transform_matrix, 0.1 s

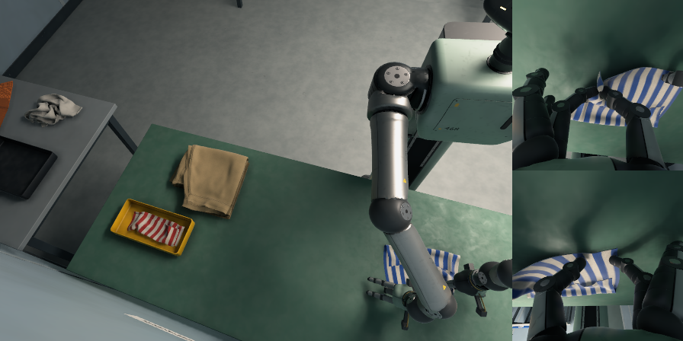R 514 -86 18, -34 0 -94, 0 -100 0, 35, tips 0 -27 144, 23 100 132, 0 25 147, -23 98 133. L 482 79 56, -2 -5 -100, 13 -99 5, 0, tips 0 13 145, 23 -78 145, 0 -5 145, -23 -77 146. Base. Camera 753 -423 1280, -45 -17 -88, -17 98 -10
right matrix: 0.939 0.004 -0.343 0.514 0.002 -1.000 -0.005 -0.086 -0.343 0.004 -0.939 0.018; gripper: 0.035; thumb: 0.000 -0.027 0.144; index: 0.023 0.100 0.132; middle: 0.000 0.025 0.147; ring: -0.023 0.098 0.133
left matrix: 0.991 0.129 -0.025 0.482 0.128 -0.990 -0.053 0.079 -0.031 0.049 -0.998 0.056; gripper: 0.000; thumb: 0.000 0.013 0.145; index: 0.023 -0.078 0.145; middle: 0.000 -0.005 0.145; ring: -0.023 -0.077 0.146
base: 0.000 0.000 0.000

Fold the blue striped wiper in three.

right matrix: 0.940 0.004 -0.342 0.514 0.002 -1.000 -0.006 -0.087 -0.342 0.005 -0.940 0.016; gripper: 0.034; thumb: 0.000 -0.027 0.145; index: 0.023 0.104 0.128; middle: 0.000 0.026 0.147; ring: -0.023 0.103 0.129
left matrix: 0.991 0.129 -0.025 0.483 0.128 -0.990 -0.052 0.078 -0.032 0.048 -0.998 0.056; thumb: 0.000 0.001 0.139; middle: 0.000 0.010 0.137
